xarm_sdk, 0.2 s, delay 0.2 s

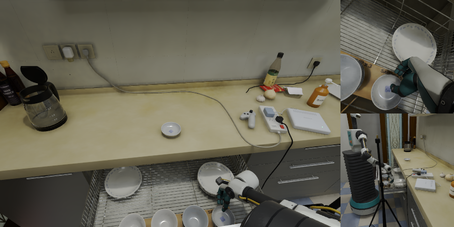R 195 -483 648, -26 44 -86, 72 -50 -47, 34, tips 15 22 124, 21 72 125, 4 71 125, -13 71 121, -27 73 109. Base. Head -38 37. Camera 69 -59 1487, 62 -49 -62, -61 -79 1
arm.set_servo_cartesian([194.8, -482.8, 648.2, -151.2, -10.7, 49.4])
arm.set_gripper_position(299)
arm.move_thumb(15.2, 22.4, 123.9)
arm.move_index(20.9, 71.5, 125.4)
arm.move_middle(4.1, 71.0, 125.1)
arm.move_ring(-12.8, 71.4, 121.2)
arm.move_little(-27.0, 73.5, 109.1)
base.move(0.0, 0.0, 0.0)
head.move(-37.9, 36.9)

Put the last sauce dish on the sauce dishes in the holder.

arm.set_servo_cartesian([198.8, -486.0, 648.0, -151.2, -10.7, 49.4])
arm.set_gripper_position(301)
arm.move_thumb(15.3, 23.3, 124.0)
arm.move_index(21.1, 71.2, 125.3)
arm.move_middle(4.1, 71.5, 124.9)
arm.move_little(-27.0, 73.6, 109.1)
base.move(0.0, 0.2, 0.0)
